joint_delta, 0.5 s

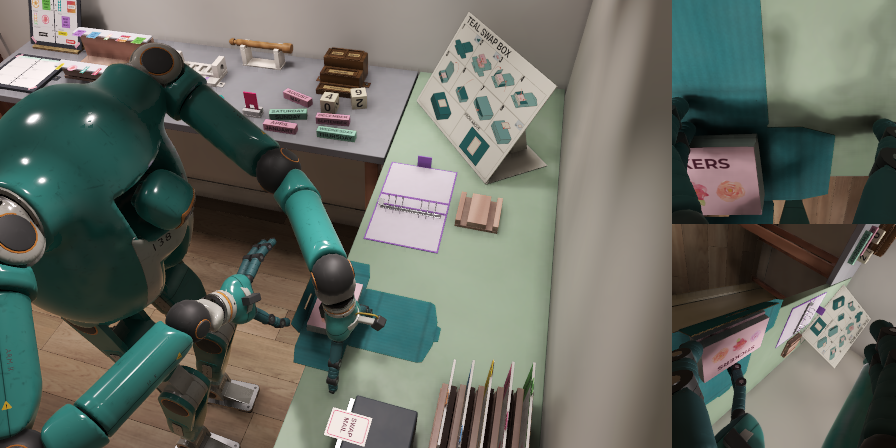R joints 47 63 -59 132 55 -28 -24, 363 -18 111, 27 82 -50, -36 57 74, 126, tips 0 -82 141, 12 81 143, -12 81 143. L joints 75 3 -48 54 45 -92 140, 527 -69 15, 9 0 -100, -8 -100 -1, 126, tips 0 88 138, 12 -87 139, -12 -87 139. Torso joints 475. Base. Camera 719 -611 989, -24 64 -73, 95 30 -5

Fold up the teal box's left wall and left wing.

R506500495495503518481500t500500500i500500500m500500500 L504535520549513460497500t500500500i500501501m500501500 B500500500
